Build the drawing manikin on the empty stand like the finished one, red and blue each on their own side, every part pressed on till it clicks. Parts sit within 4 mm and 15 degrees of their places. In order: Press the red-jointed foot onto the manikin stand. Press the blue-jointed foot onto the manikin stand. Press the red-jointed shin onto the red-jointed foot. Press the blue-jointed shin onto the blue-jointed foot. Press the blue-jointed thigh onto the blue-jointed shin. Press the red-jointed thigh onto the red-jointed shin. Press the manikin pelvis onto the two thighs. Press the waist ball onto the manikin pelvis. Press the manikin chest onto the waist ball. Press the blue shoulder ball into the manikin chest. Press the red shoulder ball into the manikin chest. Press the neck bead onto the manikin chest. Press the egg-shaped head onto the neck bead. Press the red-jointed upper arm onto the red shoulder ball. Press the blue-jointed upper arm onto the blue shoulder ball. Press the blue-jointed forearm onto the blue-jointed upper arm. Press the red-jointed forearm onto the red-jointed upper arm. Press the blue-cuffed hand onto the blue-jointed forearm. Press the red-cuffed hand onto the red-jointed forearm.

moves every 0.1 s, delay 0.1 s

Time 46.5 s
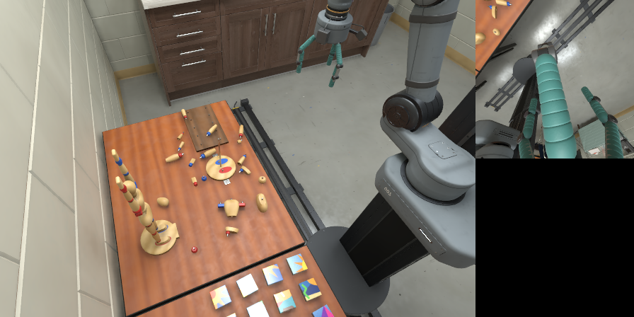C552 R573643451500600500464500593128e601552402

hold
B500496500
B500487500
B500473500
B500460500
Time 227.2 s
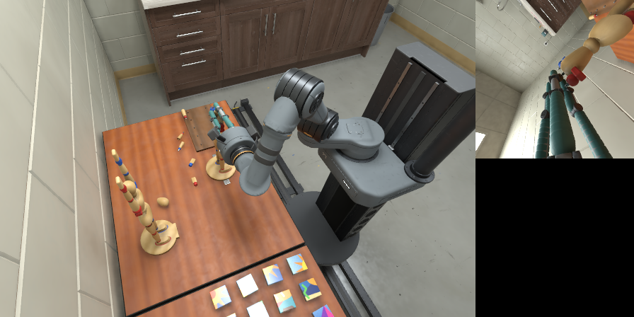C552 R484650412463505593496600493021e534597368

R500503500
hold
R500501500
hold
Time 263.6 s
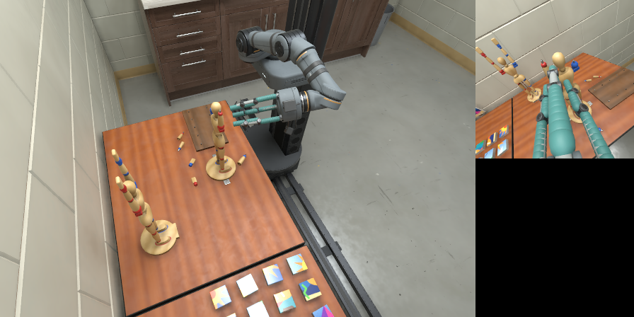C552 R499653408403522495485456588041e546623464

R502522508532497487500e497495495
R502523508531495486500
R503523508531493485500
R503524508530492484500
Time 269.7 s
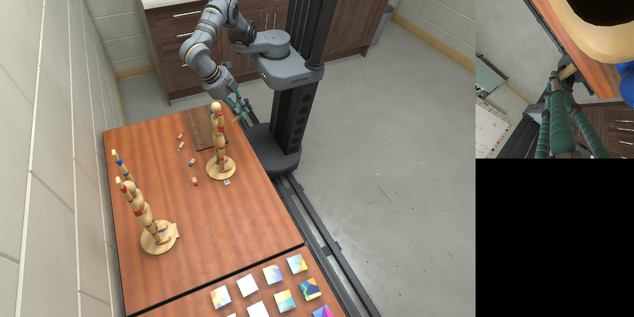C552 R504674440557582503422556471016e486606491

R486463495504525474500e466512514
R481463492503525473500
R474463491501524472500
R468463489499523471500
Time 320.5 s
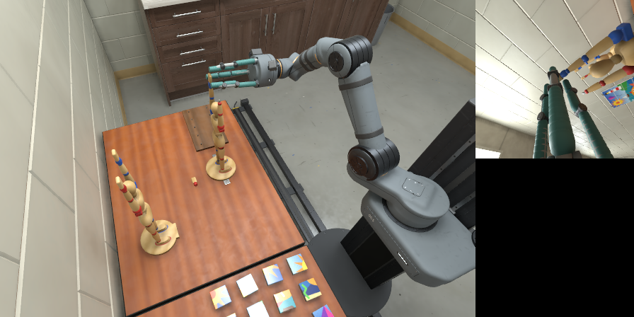C552 R483626424408487464488599495037e573600409

hold
R502501501
R505501502
R510500504
R517499507
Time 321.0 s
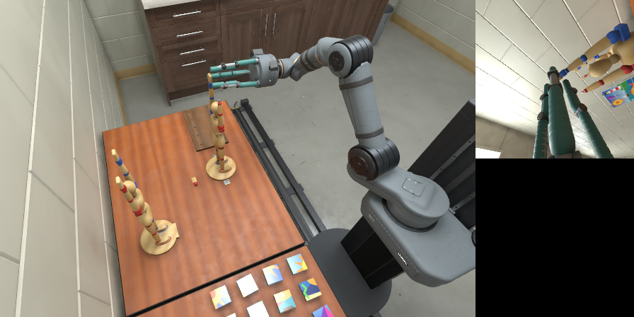C552 R485626425408487464488599495037e575600409

R521499508
R519498508
R511498505
R504500502
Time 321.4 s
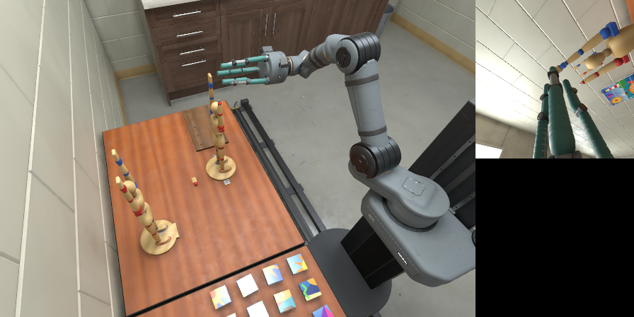C552 R492626427407487464488599495037e579599411

hold
hold
hold
R500498500
R500493500e502492501
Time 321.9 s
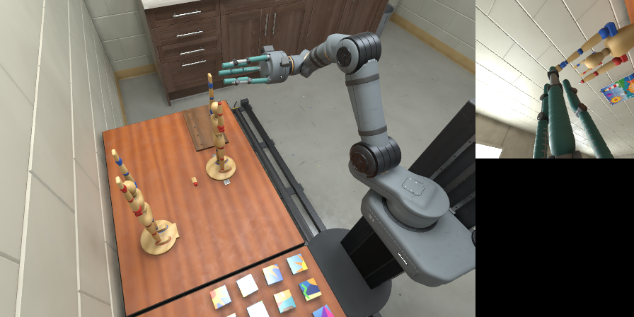C552 R493626427408487464488599495037e579599411

R500486500e502485501
R500480500e501480500
R500476500e501478498
R500476499e501478498
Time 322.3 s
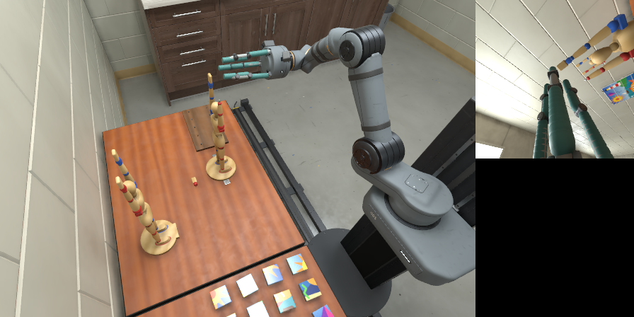C552 R493619428408487464488599495037e580591411

R500479499e500479499
R500480500e500480500
R500480500e500480500
R500480500e500480500
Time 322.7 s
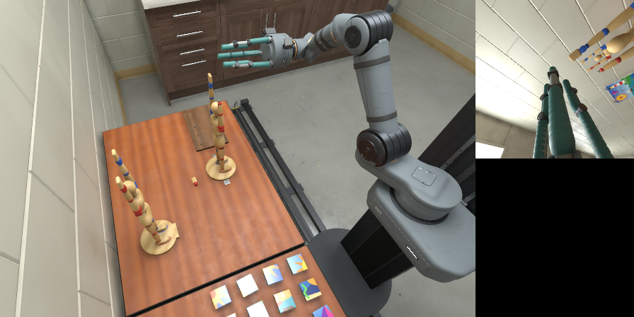C552 R493609427408487464488599495037e580582411

R500481500e499480500
R500480500e500479500
R500480500e500479501
R500479501e500479501
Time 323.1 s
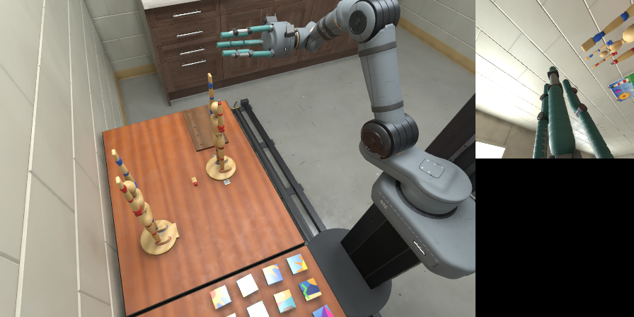C552 R492600427408487464488599495037e580573411

R500480500e500479501
R500484500e499481502
R500491500e499487502
hold
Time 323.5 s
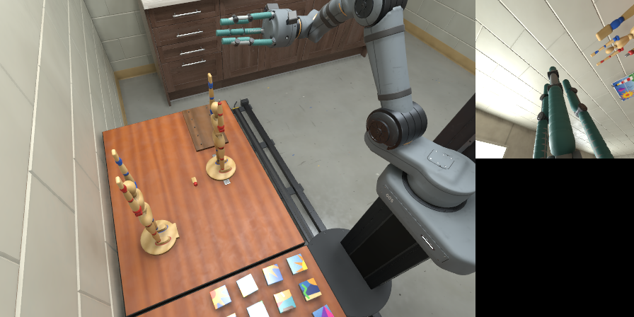C552 R493592427408487464488599495037e580565411

hold
hold
hold
hold
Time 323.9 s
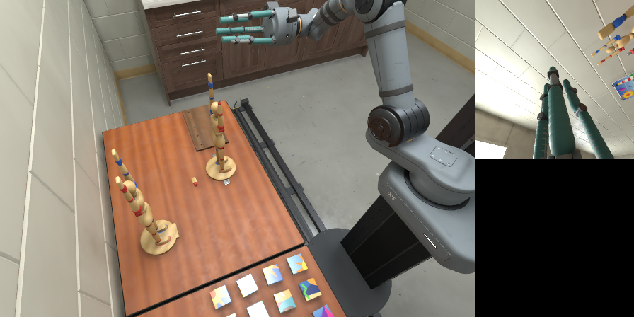C552 R493592427408487464488599495037e580565412

B499496500
B499485500
B500469500
B500457501
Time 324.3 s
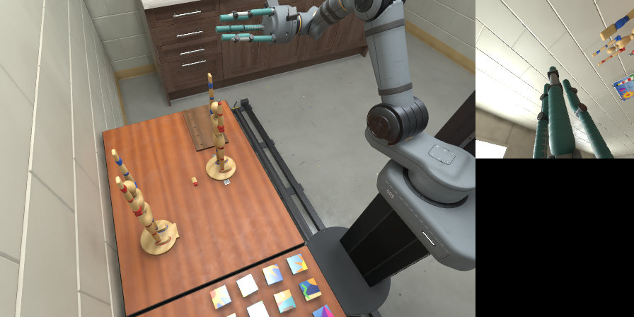C552 R491592432407487464488599496037e578565417

B500454501
B499460501
B499475500
hold
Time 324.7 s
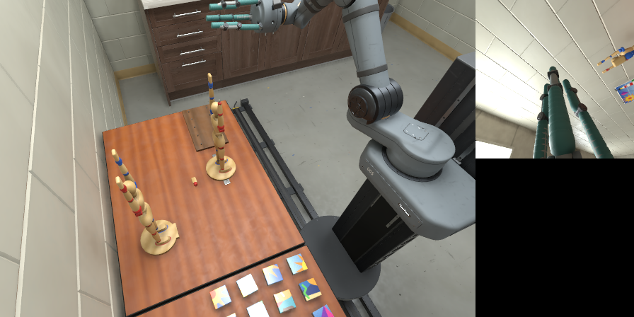C552 R484593450408487464488599495037e571565433

hold
hold
hold
hold
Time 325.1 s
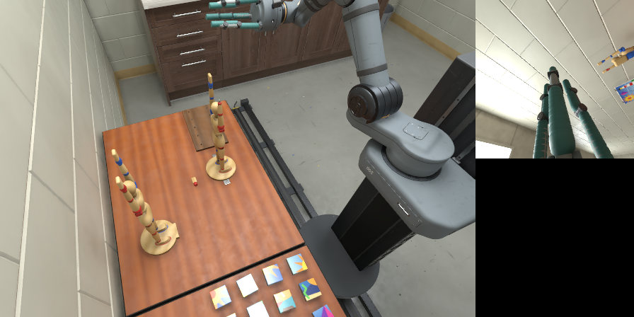C552 R485592448408487464488599495037e572565432

hold
hold
hold
hold
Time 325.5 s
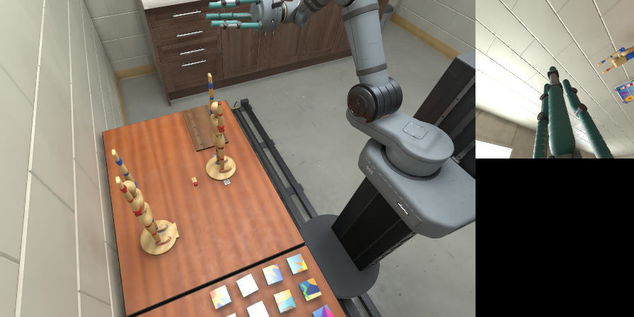C552 R484592448408487464488599495037e572565433

R496501493498498499508
R492501482496495498500
R485503466493491497500
R479505455490487496500
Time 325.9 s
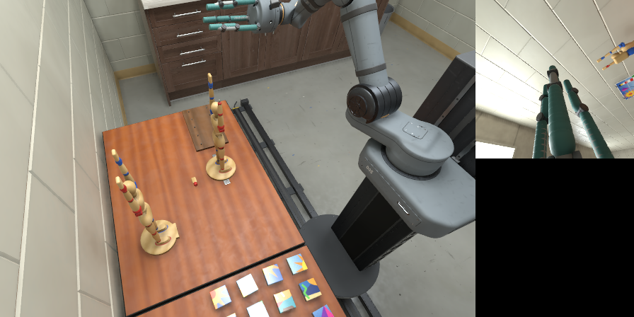C552 R481593441410487458491599489045e568565431

R476508446488485493500
R476511443488483490500
R479513441487482487500
R481514441487482485500
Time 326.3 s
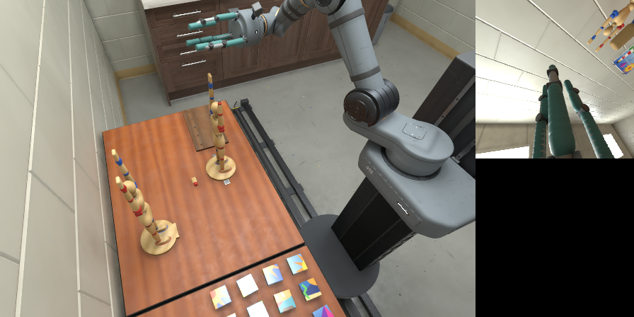C552 R471597417421489439510595470045e557568425

R483515441487482482500
R486513441486481479500
R489510443486482477500
R491508445487482475500
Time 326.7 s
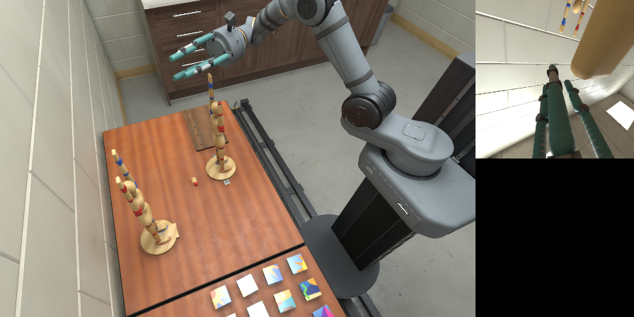C552 R464603392439495421546579459045e545572418

R494507449488483473500
R496507452489484472500
R498507456491486470500
R499508459493488469500
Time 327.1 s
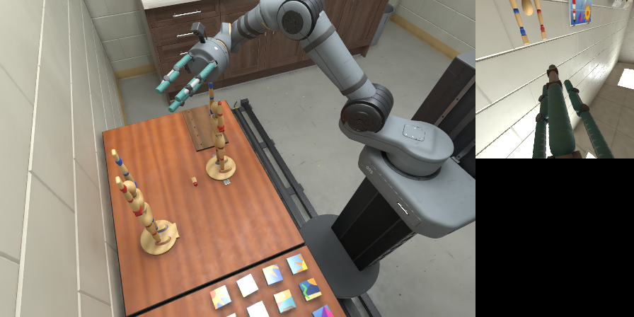C552 R462606371459503409582544464045e535576410

R500509462496490468500
R501512464498491467500
R501515467500493467500
R501519471502495467500
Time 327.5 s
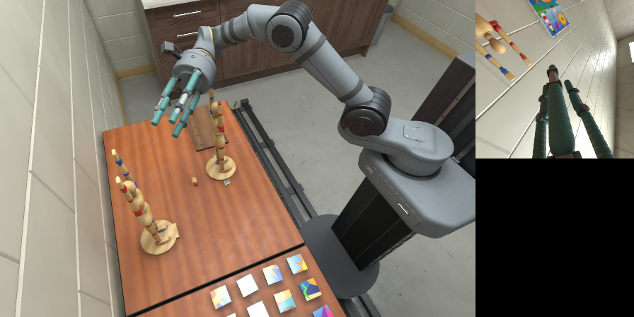C552 R462611355476514404597498476045e528579401

R502525475505497467500
R502530478508499467500
R501537483511502467500
R500543489514504469500
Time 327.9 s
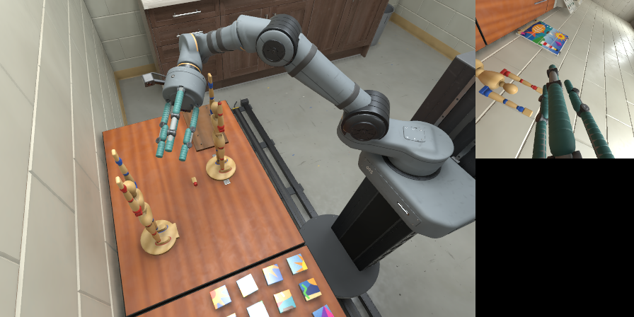C552 R462624345490533406585455475045e523583394

R500549496517506472500
R500555502519508474500
R499559509521509477500
R498561515522509480500
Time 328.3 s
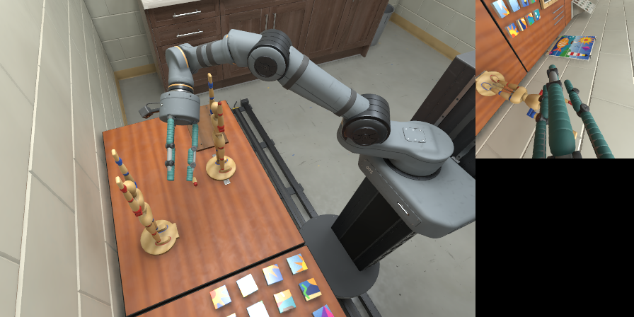C552 R463647346499559419559435452045e517589388

R498560522523509485500
R498559527523509489500
R498556532523508492500
R498555535523506494500
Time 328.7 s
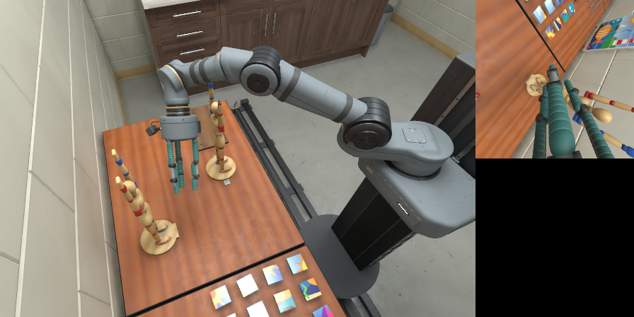C552 R462673357504581442540445426045e514596384

R497553539523505497500
R496550542523504499500
R496547545523502501500
R494544547522500503500
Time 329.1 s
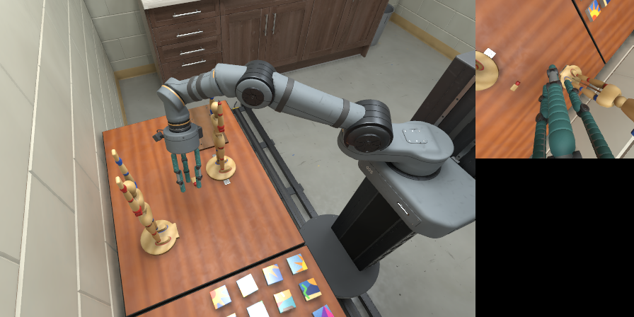C552 R461695375504596471534472410045e511603381

R493541549522499504500
R492539548521498504500
R493536540517498504500
R494533529512498504500
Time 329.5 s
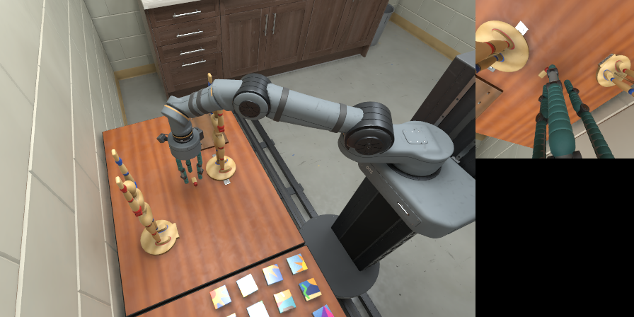C552 R459711394500600499536499407045e510612380

R497524516507499502500
R499514506
R499507501
hold
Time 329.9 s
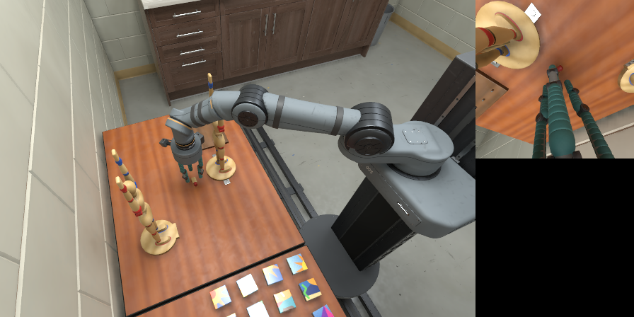C552 R458719398499600505537505407045e509618380

hold
R500500500
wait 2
R500506501501500501500
R500512501
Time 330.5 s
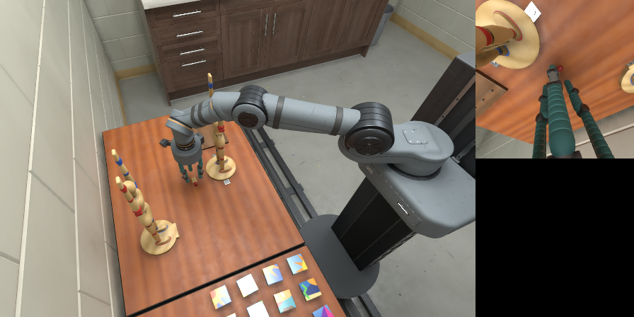C552 R458720399498600506537506407045e509618380

R500517501
R499518502501500501500
R500515502
R500508500
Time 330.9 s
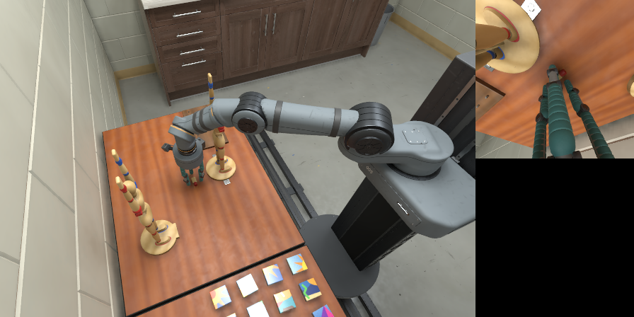C552 R458727399497600507537507407045e509624380

R499503500
hold
hold
hold
hold
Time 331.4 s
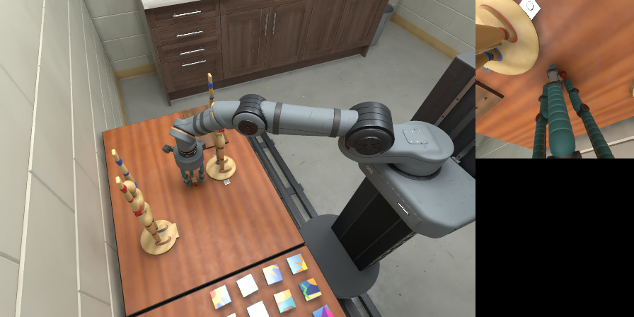C552 R458727399497600507537508407045e509625380

R500501500500499500460
R500501500500500500460
R500501500500500500460
R499501500500500501461
hold
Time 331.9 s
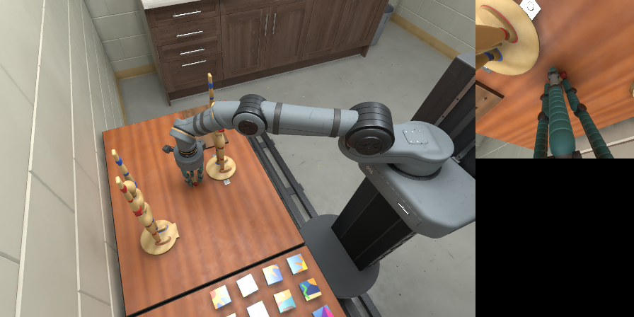C552 R458728399497600507537508408026e509625380

R500500500500500500500
hold
hold
R500498500
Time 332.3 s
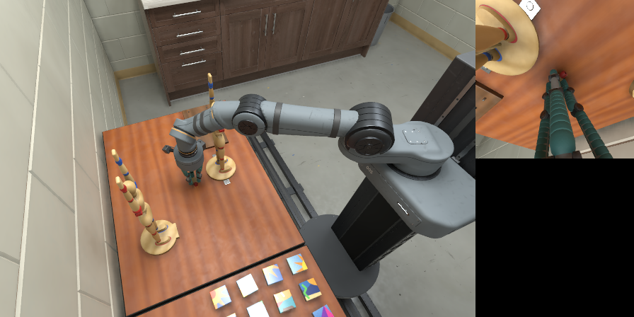C552 R458728399497600507537508408023e509625380

R500495500
R500490500
R500483500
R503475495498499499500
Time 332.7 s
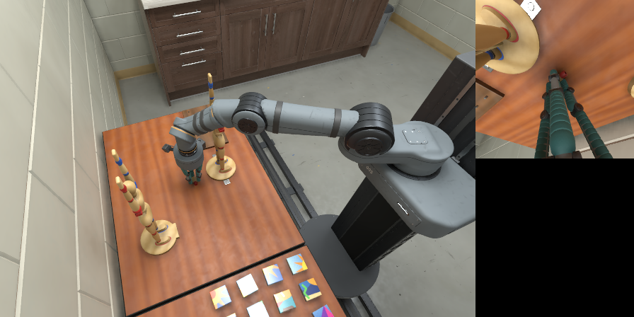C552 R457725399497600507537508408022e509620380

R509468487496496498500e502462500
R516464477494493497500
R523463467491491496500
R528462460488489495500
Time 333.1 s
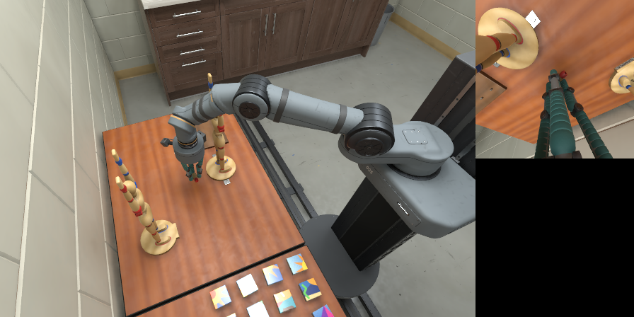C552 R462711392498600500544501410022e511602378

R529461457485487496500
R529460458483485498500
R529459458481484501500
R527458459480484505500
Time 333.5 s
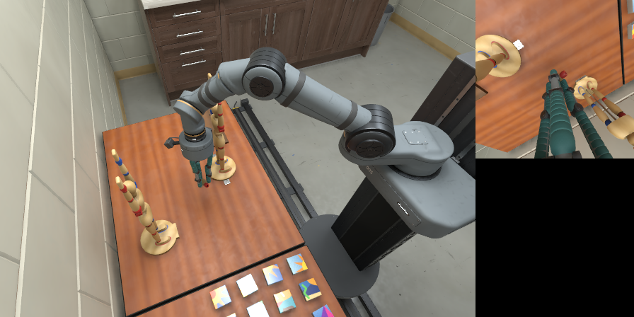C552 R474694374503598480561482422022e519584376

R525456460479484509500
R522454464479483513500
R519452468479484518500
R516453474480485522500
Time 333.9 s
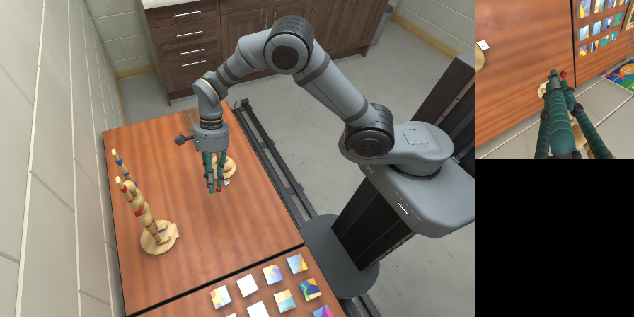C552 R484675358495588453580476446022e531569378

R512455482482487526500
R509457490485489528500
R506459497488491531500
R504462505491494532500
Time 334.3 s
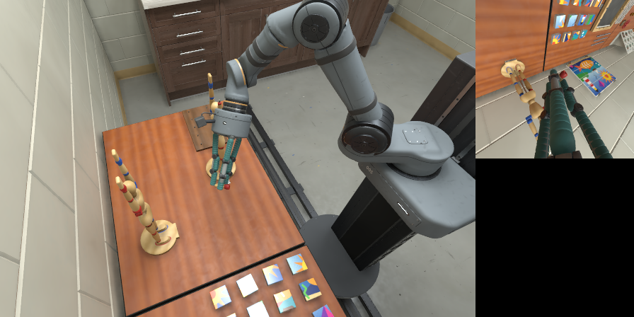C552 R489656351474569433593501464022e544560383

R503464512494496533500
R502466519497498534500
R501469525500500535500
R501471531503503534500
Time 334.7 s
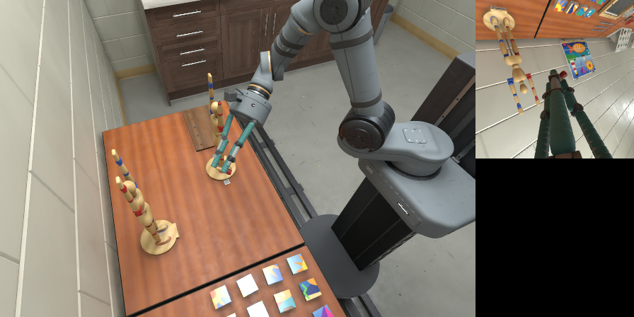C552 R491641356448546428584544468022e553557391

R502473536505505533500
R502476540507507533500e510509529
R503478544509508532500e510514528
R504480548512510530500e513517527
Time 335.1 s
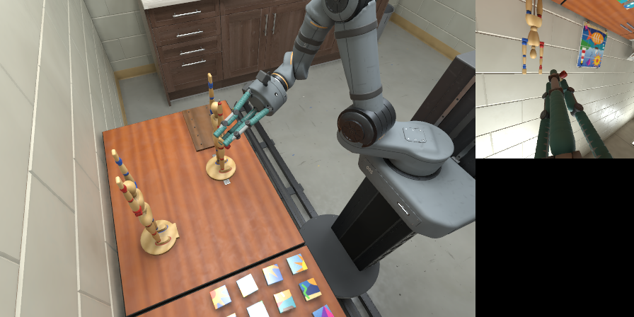C552 R492630372426521436550581468022e559560402

R506483552513512529500e515520526
R507486554514513527500e514523528
R505489554514514525500e511524532
R500493546513513520500e506522526
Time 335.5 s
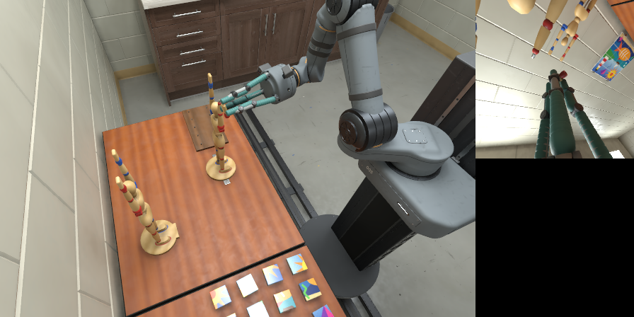C552 R495623394412498453508598482022e565568414

R494498533509510515500
R489500516506506509500
R488501503
R492502498
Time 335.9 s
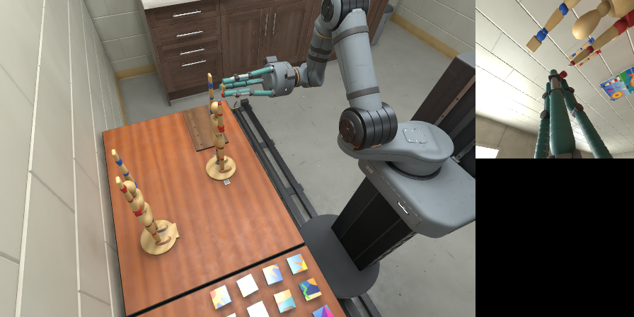C552 R492621406408486463487599495022e563575418

R496501498500501500500
hold
hold
hold
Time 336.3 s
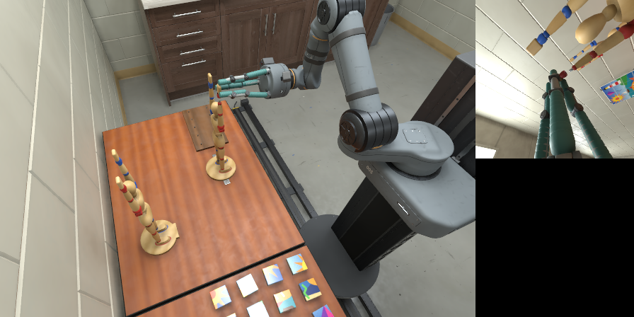C552 R490622405408486464487599495022e562575418

hold
R500502499499501501500
R499505498498502501500
R499505498
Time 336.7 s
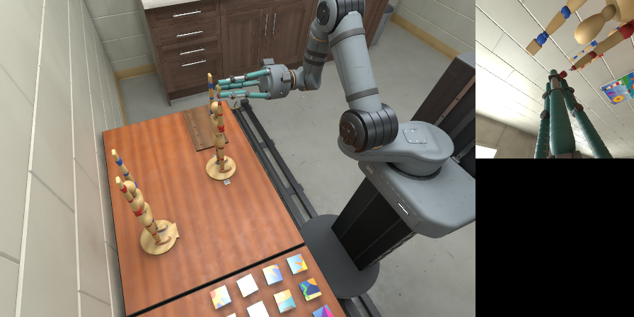C552 R490623404407485465486599494022e562576418

R499504499
R500503500500500500500
R500503500
R500503500
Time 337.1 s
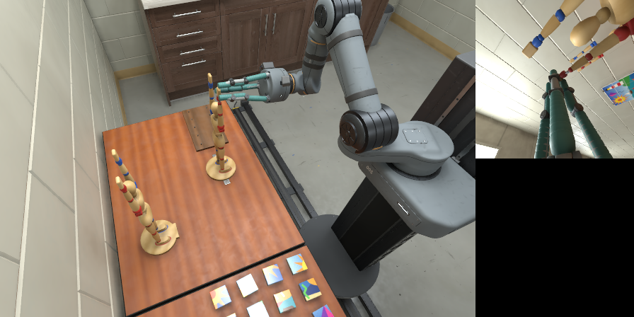C552 R490624404407484466486599493022e561578419

hold
hold
hold
R500502500
R500504500
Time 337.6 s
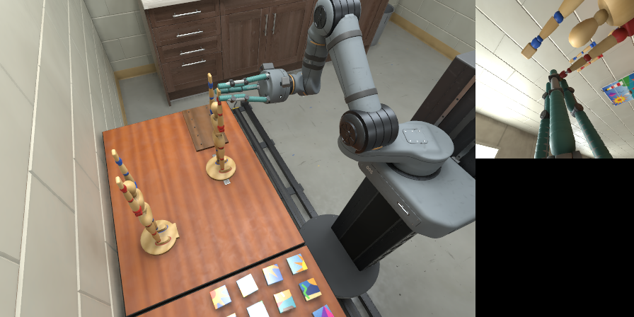C552 R490625404407484466486599493022e561578419

R500504500
R500504500
R500505500500500499500
R500507500501500498500
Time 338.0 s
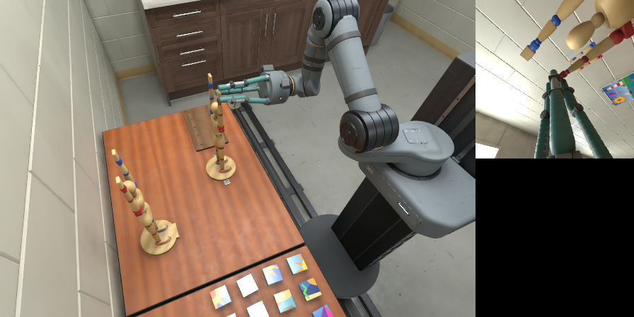C552 R490626404407484466485599493022e561580420

R499508500501500497500
R499509500
R498509500
hold
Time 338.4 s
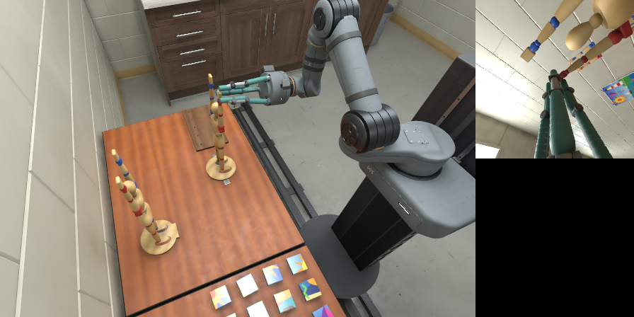C552 R490626404407484466486599492022e560580421

hold
R498505500
R498502501501500499500
R499501501
R499499501
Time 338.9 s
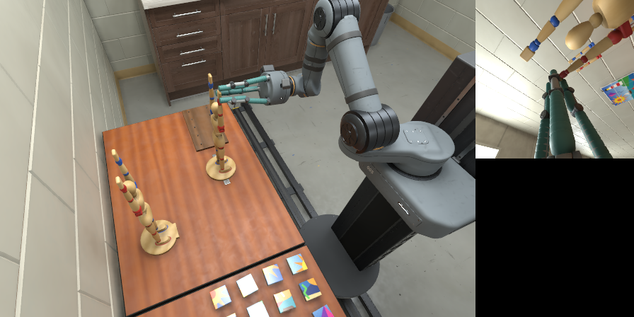C552 R490626404407484466486599493022e561579420

hold
R500500500500500501500
hold
hold
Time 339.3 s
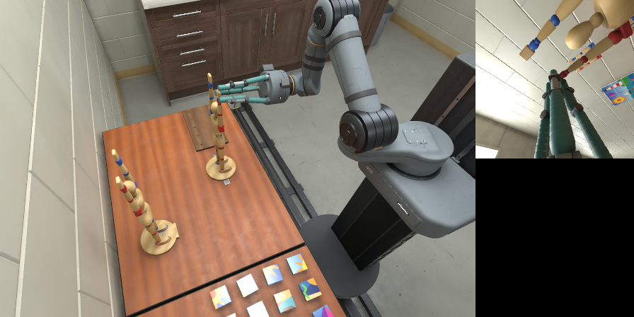C552 R490626404407484466486599493022e561579420

hold
R499500500500500500537
hold
hold
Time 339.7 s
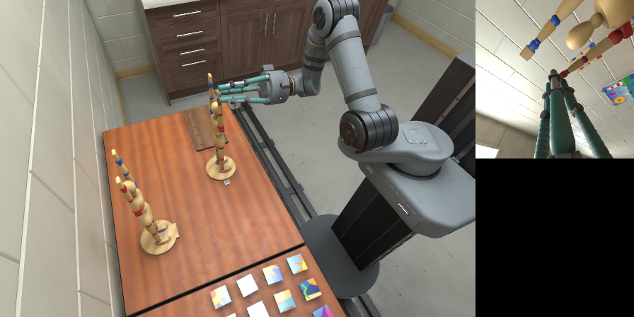C552 R490626404407485466486599493029e561579420

hold
hold
hold
hold
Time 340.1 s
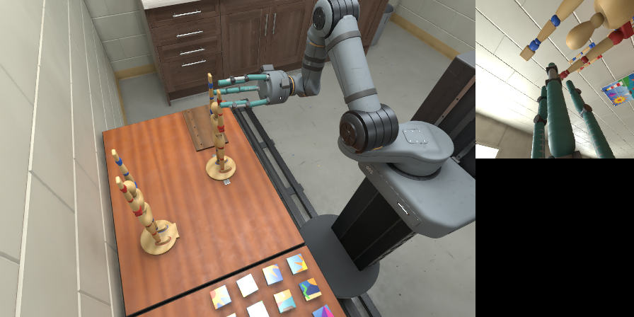C552 R490626404407484466486599493060e561579420

hold
R502500500
R505500501
R512500505
R520499508
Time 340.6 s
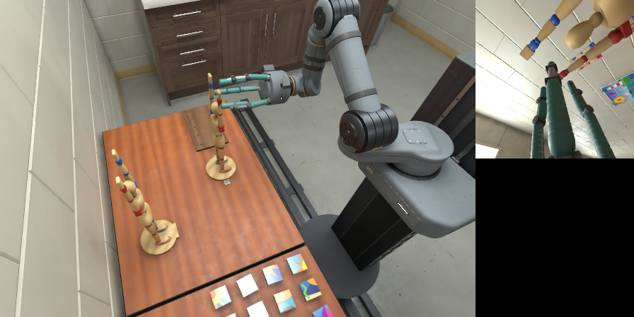C552 R491626404407484466486599493060e563579421

R529495512
R535490514
R532488512
R523489509
